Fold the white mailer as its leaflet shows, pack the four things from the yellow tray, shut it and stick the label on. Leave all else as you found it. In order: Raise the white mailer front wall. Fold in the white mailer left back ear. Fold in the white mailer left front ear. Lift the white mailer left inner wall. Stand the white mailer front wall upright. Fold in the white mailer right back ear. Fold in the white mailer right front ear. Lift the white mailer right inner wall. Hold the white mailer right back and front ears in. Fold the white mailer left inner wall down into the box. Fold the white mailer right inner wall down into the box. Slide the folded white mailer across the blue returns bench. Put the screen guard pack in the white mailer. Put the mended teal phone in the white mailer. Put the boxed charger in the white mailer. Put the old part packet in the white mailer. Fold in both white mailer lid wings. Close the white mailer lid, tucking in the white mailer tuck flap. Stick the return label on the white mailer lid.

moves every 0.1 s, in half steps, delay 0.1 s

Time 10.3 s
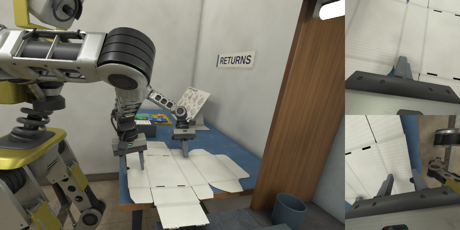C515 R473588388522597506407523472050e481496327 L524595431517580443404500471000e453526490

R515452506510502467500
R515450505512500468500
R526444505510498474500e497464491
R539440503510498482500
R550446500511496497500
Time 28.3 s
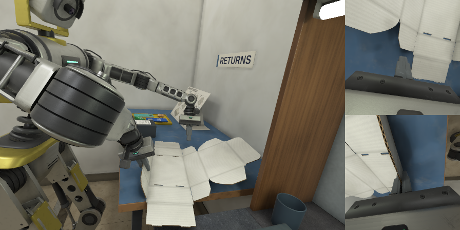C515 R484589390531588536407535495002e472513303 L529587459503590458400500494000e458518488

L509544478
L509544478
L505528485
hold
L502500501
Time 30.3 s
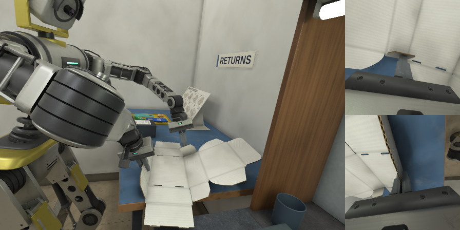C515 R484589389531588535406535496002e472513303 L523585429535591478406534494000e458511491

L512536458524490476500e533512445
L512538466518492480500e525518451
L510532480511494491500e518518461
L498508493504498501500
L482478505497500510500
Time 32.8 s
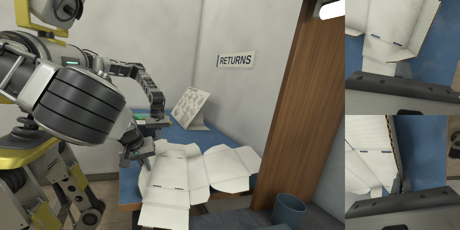C515 R485589389532588535406535498004e472513303 L493585434516597482401516494000e449507501

L497506424
L478508433497500497500
L467512451
L469510470e510504486
L490498493
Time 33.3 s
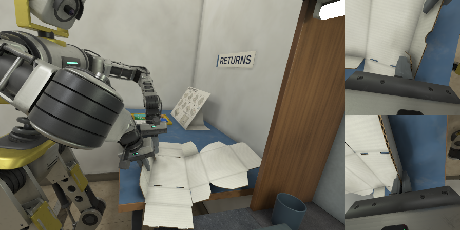C515 R485589389532588537407535497003e472513303 L488588419519596480402518494000e456510494

L513482514
L535466535
L548458550498500501500
L555466562494502500500
L555478575487502500500
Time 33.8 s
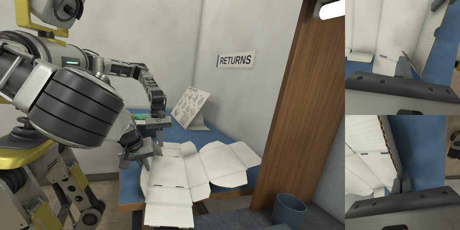C515 R484589389531588537406535496002e472513303 L497580428518596478402517494000e452505499

R500500500 L543488586484502504500
R502494501496498505500 L524494595483502508500
R504484501498498508500 L496496597484502512500
R506478502498498508500 L475496599487502517500
R508476500498498508500 L465498598488502519500e451496531
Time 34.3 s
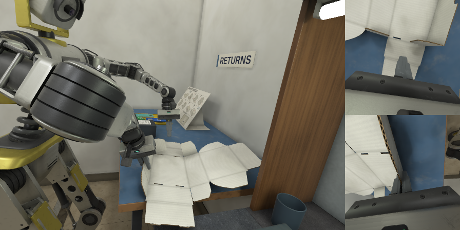C515 R485586390528589536405531495002e473510303 L501578453509593464400508494000e438506510

R508476500498500508500 L463500596487500521500
R510474501497500510500 L466508588487500521500
R510474501497500510500e505466504 L465522577488500519500
R510476501497500510500 L471542548490500518500
R508478500498500508500 L479558523494500515500
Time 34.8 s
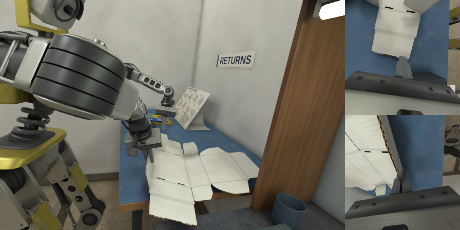C515 R488579390520591536403524495002e473503303 L492582474493589454401489494000e430508515

R508482500498500506500 L486556506497502512500
R506486500498500506500 L489544501498500508500
L494524486
R498504499498500499500 L500508473
R492520498498500493500 L505494474502500494500
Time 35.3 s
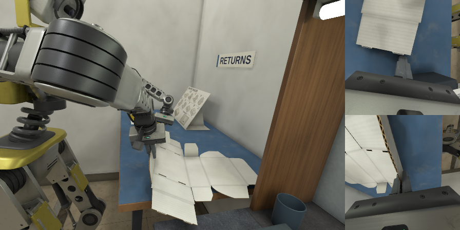C515 R489576390518592536402521495002e473500303 L490591472487587452402483494000e433513513

R488536499499500489500 L508488486504500487500
R485550500500500485500 L506476485506500481500e481476513
R485558500500500485500 L504464474507502477500
R487546500499500489500 L503452463507502483500
R491528502498498493500 L505444456507500490500
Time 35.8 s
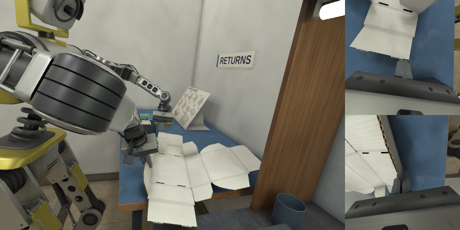C515 R486587390530588537406533496002e473511303 L491584467500590457400498494000e428508515

R496514501 L512440451506500495500
L515442448505500497500
L516450444504500499500
L514458437504500501500
L511464434506500502500
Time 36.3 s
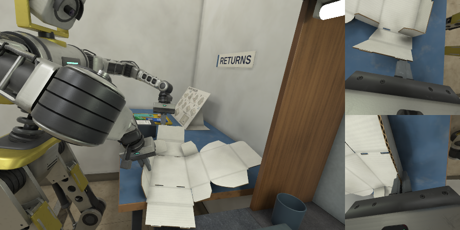C515 R485589390531588537406535496002e472513303 L494570452502592461400500494000e434504513

L508472431506500500500e545482474
L506480429504500499500e546482470
L504488428504500501500
L503494440
L504498457
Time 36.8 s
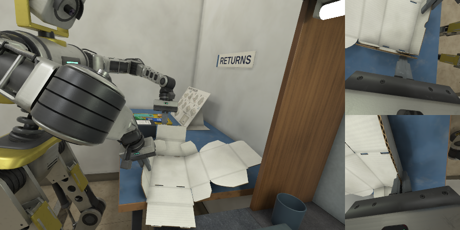C515 R485589390531588537406535496002e472512303 L495565434502594466400500494000e446500505

L502500478
L500500492500500500500
hold
hold
L485502500500500494526
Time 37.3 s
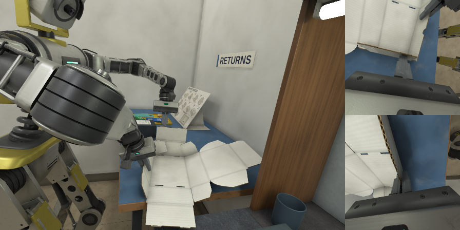C515 R485589390531588537406535496002e472512303 L495565432502594466400500494000e447500503

L468504501500500485500
L448504501501502475500
L436504498502502471500
L437516488503502470500
L450532477502502471500
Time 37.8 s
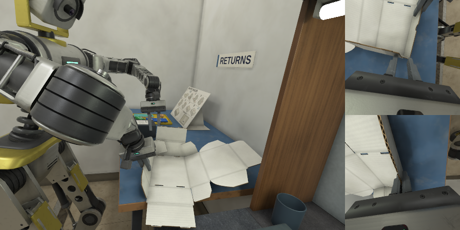C515 R485589390531588537406535496002e472512303 L483567431522592467402522495026e437501511

L474546467500502477500
L498554464499500483500e530530477
L512554468e535528475
L516548475501500496500
L518546482
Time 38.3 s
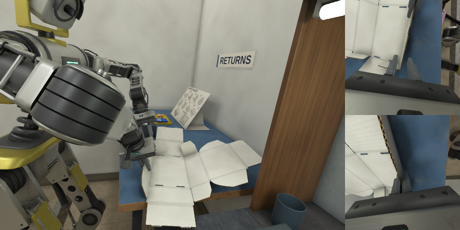C515 R485589390531588537406535495002e472512303 L481581422533588467406534496026e443509506

L517546484
L516542488
L514534489
L508518494
L503506497
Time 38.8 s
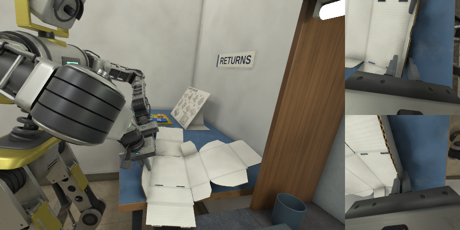C515 R485589390531588537406535495002e472512303 L484589419533588467406534496026e447515502

hold
hold
L500500500500500500474
hold
hold
hold
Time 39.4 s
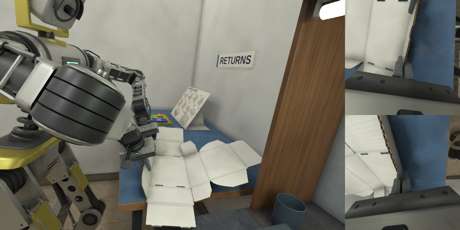C515 R485589390531588537406535496002e472512303 L484590419534588467406534496003e447515502

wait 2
R498500499498500501510
R499494498
R495480490498502499500
R490462485e496470484
R483444478
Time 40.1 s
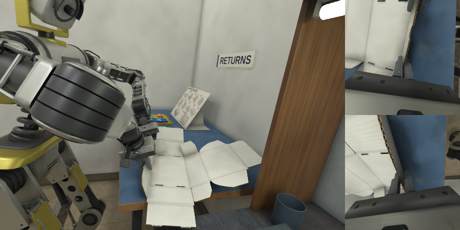C515 R484586388531588536406534496012e472509301 L485589419534588467406535496003e447515502

R484434468499500504500
R508438450499500510500
R535450437501498519500
R558464430503498524500
R570474431505500524500
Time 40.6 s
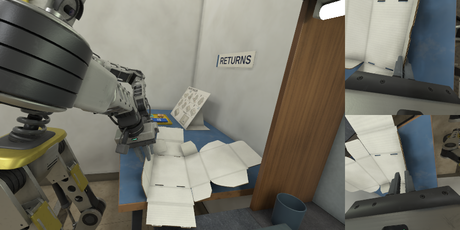C515 R487571376522591536403526496012e463496288 L485589419534588467406535496003e447515502

R581492438504500522500
R588510449503498520500
R592530458504498516500
R593538467503498511500
R593544469503500509500
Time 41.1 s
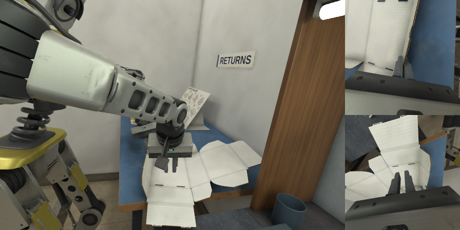C515 R509573361506592540400508496012e463500288 L485589419534588467406535496003e447515502

R594544471503500509500
R590546472502500509500
R581548480500500506500
R556552494501500502500
R533554508
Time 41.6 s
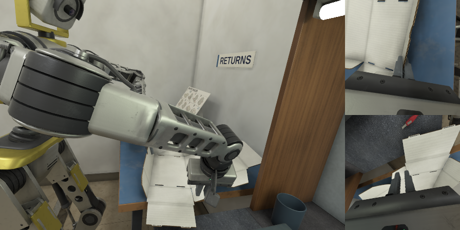C515 R532585355498591542400500496012e473512303 L485589419534588467406535496003e447515502

R520552516
R515544519
R506520521501500496500
R496492520503500490500e498486485
R487470517505500483500e488468455
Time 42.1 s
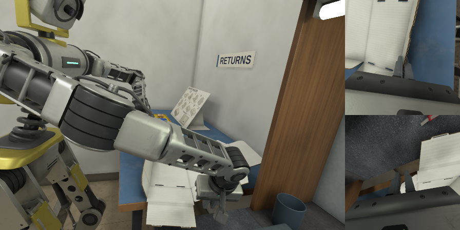C515 R536594360500590543400502495012e474517309 L485589419534588467406535496003e447515502

R480458517506500479500
R476458531503500476500
R473466542497500476500
R471478554493502481500
R473488563491502489500
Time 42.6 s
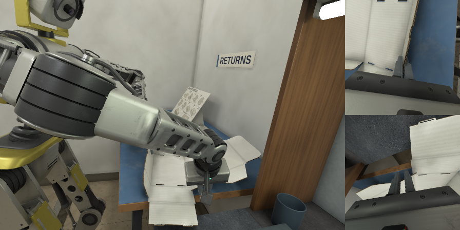C515 R530585367518588544403522496012e471506300 L484589420534588468406534495003e447515502

R482492559485504494500
R485500558480506496500
R492510556478506491500
R497520553476508482500
R500532548476510476500
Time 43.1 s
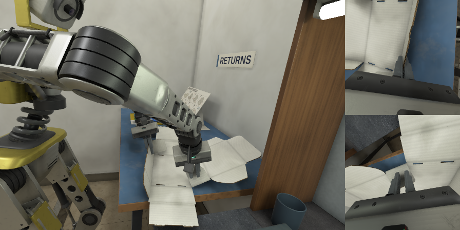C515 R527585382527592528405529496012e479499316 L485589419534588468406535495003e447515502

R504538543478510475500e518520574
R507538533485508481500e510536557 Le501502498
R506532521491506489500
R496506507496502499500
R483482495502498507500
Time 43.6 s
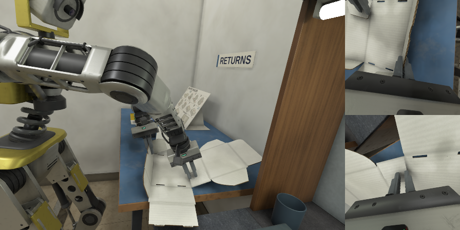C515 R527593391543590511410543496012e481503329 L485589419535588468406535495003e447515502

R470456487506498514500
R460438480508498517500
R447434474505496518500
R436440469502496521500
R422460460498500522500
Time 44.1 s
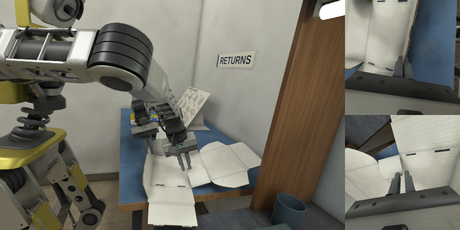C515 R515578385529594516405530496012e478493316 L485589419534588468406535495003e447515502

R410480452491502522500e483472459
R403494448487502521500e483474466
R401496448487502521500
R399498447487502523500
R403502446485502523500
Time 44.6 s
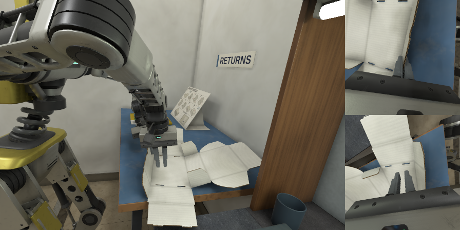C515 R493575374512599508401513495012e473487305 L485589419534588468406535496003e447515502

R420520453486502519500
R444542463492502514500
R480562477496500507500
R512566489500500500500e505554497
R541550495506500495500
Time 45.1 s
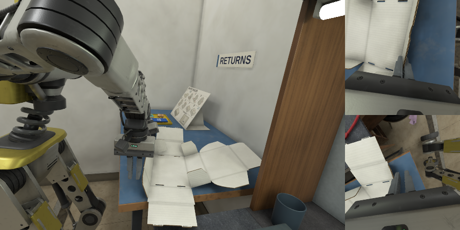C515 R478585364501600500400501496012e473495302 L485589419534588468406535496003e447515502

R561524499511500493500
R571506508514500489500
R573498520517500486500
R563494540519500485500
R548492556519500487500
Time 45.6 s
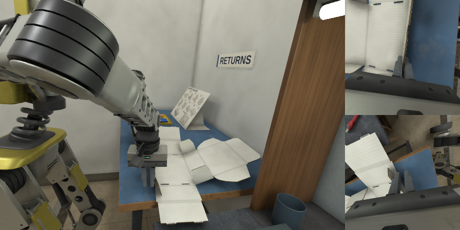C515 R493587368510599513401511495011e471498300 L485589419534589469406534493004e447516501

R530496567513500491500
R514502573508500494500e525504549
R492502571
R474504565
R469510547
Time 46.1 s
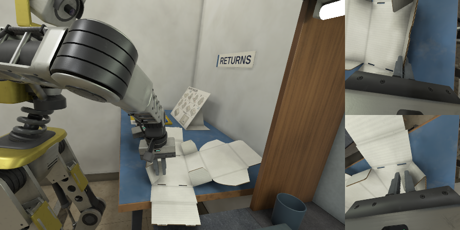C515 R496586385516596521402517496012e477500311 L485589419535588467406535495003e446515502

R470510531
R479506515
hold
hold
hold
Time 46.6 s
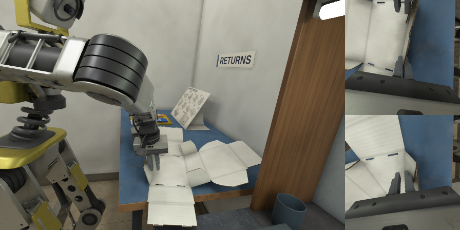C515 R492588390517596521402518496012e478501315 L484589419534588466406535496003e446515502

R506492493
R518482482
R537466467
R549460454504500501500
R559466442508498500500
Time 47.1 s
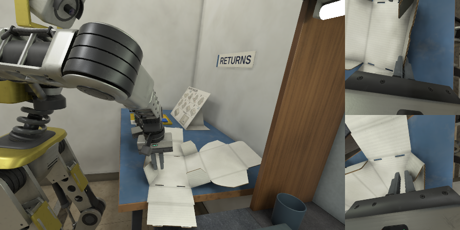C515 R498582384516596522402517496012e476498308 L484589419534588466406535496003e447515502

R560480430512496501500 L501500502
R549490419515498506500 L501496502501500502500
R529494410516498511500 L502490501503500505500
R504496403514498515500 L502484501502498507500
R486498400511500518500 L504480501502498507500
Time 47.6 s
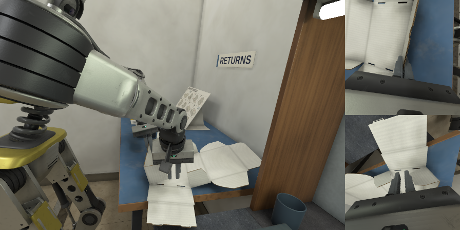C515 R508578362509593535401511496012e464500289 L485587419532589466405532496003e447513502

R477498401510500522500 L506480502502498509500
R476498403510498522500e450506452 L506478502502500509500
R475508409510498522500e460506465 L506476500502500509500
R475522422508498521500 L506476500502500509500e509474497
R477544450507500519500 L508476500502500509500
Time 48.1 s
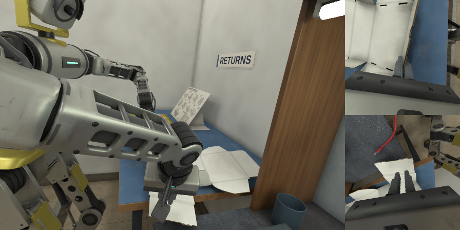C515 R501580337491590544400492496012e451502277 L486581419525591466403525496003e448508502

R482558478504500516500 L508478500502500509500
R485556494502500513500 L508482500
R490542499502500509500 L506486500501500504500
R494522513
R498506527 L500504500502498501500
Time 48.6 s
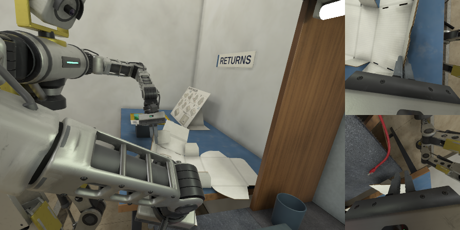C515 R498592335482587546402482496012e453508279 L488576419521592466402520496003e449505501

R501496525498500491500 L494520500502500494500
R506488516496500484500 L487538500501500488500
R504474516496500480500 L484552499503500484500
R500460527496498478500 L486556498503500484500
R499448539497498482500 L490544497501500488500
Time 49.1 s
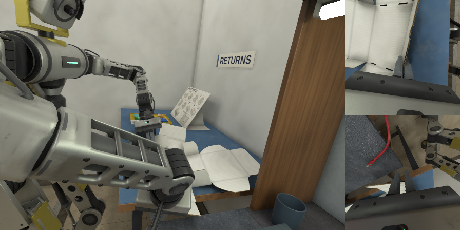C515 R498587340494590543400495496012e451504277 L485586419531589467405532496003e447512502

R500440548495500488500 L494526498
R505440554495500494500 L498512499
R508444557494500498500
R509450561496500501500e537472532
R508456565496500501500e539470537
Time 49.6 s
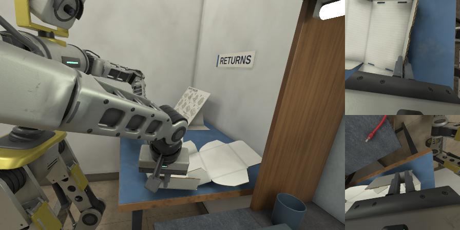C515 R500572354499592539400500496013e456498281 L485589419534588466406534495003e447515502

R502466570494500500500
R499474573494500500500
R497482574496500499500
R500486571496500499500 L498502499
R517470542492500500500
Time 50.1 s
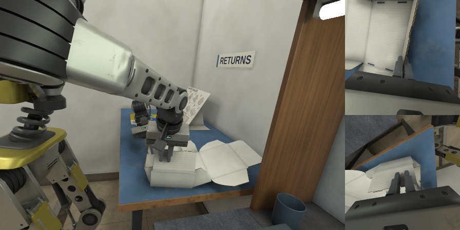C515 R500565373499594534400500496012e467493294 L485589419534588466406534495003e447515502

R541454510485500500500 L500502500503502505500
R570464496480500503500 L504502501503502518500
R588490497476498505500e539486580 L508502502501502532500
R595514503474498505500 L510504501500500542500
R588522507474500505500 L510502501500500542500
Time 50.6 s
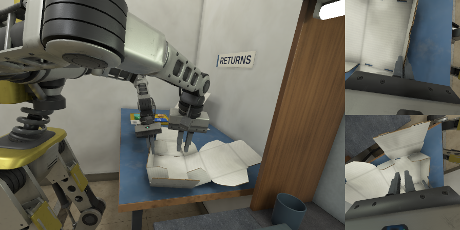C515 R518560375495599516400496495012e476489311 L486589419517592465401516496003e450511500

R567522507480500504500 L508502502501500534500
R546516505487500502500 L506502502501500523500e518496480
R523510500492500500500
R509504498
hold
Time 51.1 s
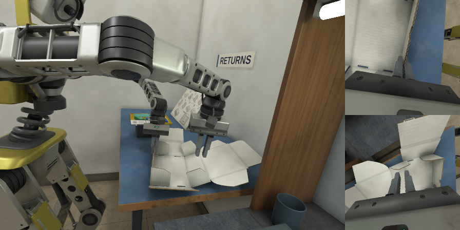C515 R528563376493600505400493496012e480492326 L487589419501593465400499496003e454509496

hold
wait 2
R498500499
R496498499
hold
hold
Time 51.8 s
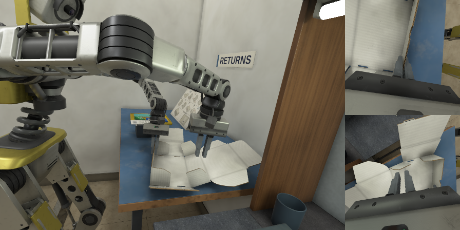C515 R528563375493600505400493496012e480492325 L487589419501593465400499496003e453509496

R499500502
hold
R499504502500500500540
R503520503500500500540
R505538506500498500540
R508554509500498500519
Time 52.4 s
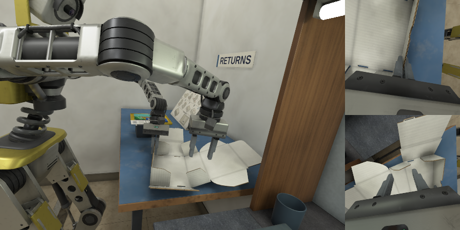C515 R528567376493600505400493496061e481494326 L487589419501593465400499496003e453509496

R507560511
R506558508
R499548504
R485530502
R475510501
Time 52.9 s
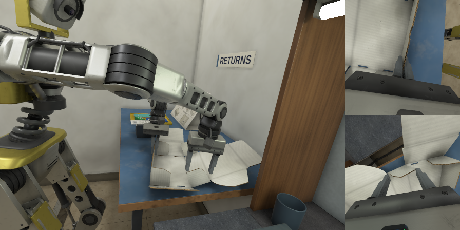C515 R528580378493600505400493495070e481502330 L487589419501593465400499496003e453509496

R469494499
R463490499
R458492500
R458496500
R458502500
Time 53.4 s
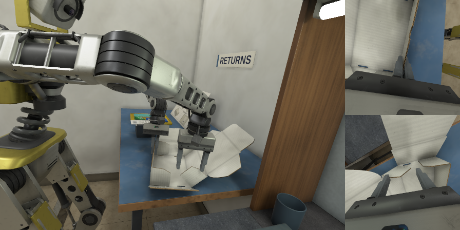C515 R520577378495600505400495495070e480497323 L487589419501594465400499496003e453509496

R457506498e496486484
R457510498
R459514496
R461520497500500500500
R468524497499500496500
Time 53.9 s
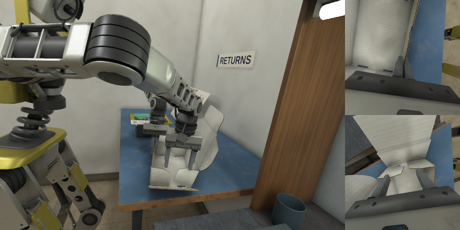C515 R510578378496600505400496495070e479494318 L487589419501594465400499496003e453509496

R478526498500500494500
R490524497500500494500
R497520497
R497520497
hold
L500502500
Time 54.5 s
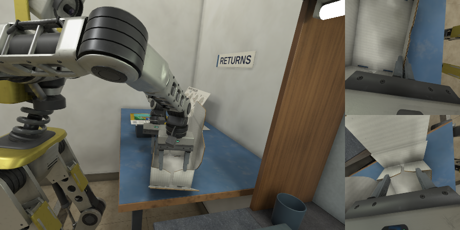C515 R507579378502600506400502495069e478493316 L487589419501594465400499496003e454509496

L500502500503500503540
L502500501503500503540
L505492504504500501540
L504476507502500501527
L502462513
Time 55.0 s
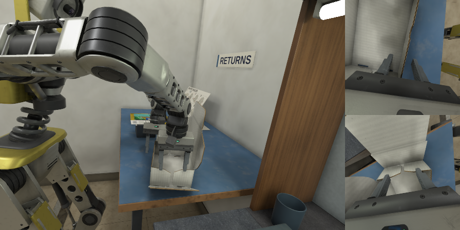C515 R507579378501600506400502495069e478493316 L487587420500594466400498496070e454508496

L503442520
L504432528501492502500
L506438537503470509500
Re501508502 L508452544504446516500e474466524
L509470547504430520500e477474520
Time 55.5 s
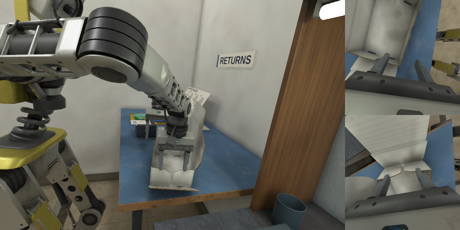C515 R507579378501600506400502495069e478493316 L488572429501595468404493475070e448500503

L509482547506424523500e481480515
L510486545506422523500
L509486547506420523500
L509486547506420521500
L509488547506422521500
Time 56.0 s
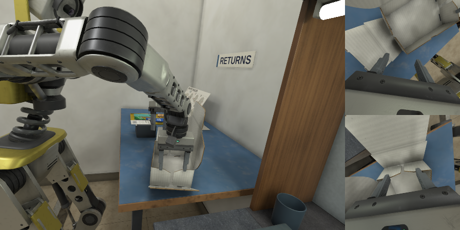C515 R507579378501600506400502495069e478493317 L490567441503597475447480417070e443496507

L512488551506422523500e485484510
L515492563503428520500e480488513
L522502580500446515500e474502517
L529510594497466512500e474510517
L533516599494484507500e477516516
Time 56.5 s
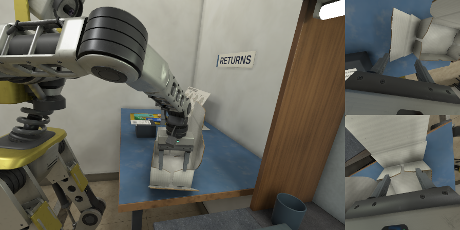C515 R507579378501600506400502495069e478493317 L495566460500597477502477403070e437495511

L534528591493496502500e485520510
L526548566494500498500e497522503
L516562536e505524497
L508554502e512518493
L505532476500500500500e513510491
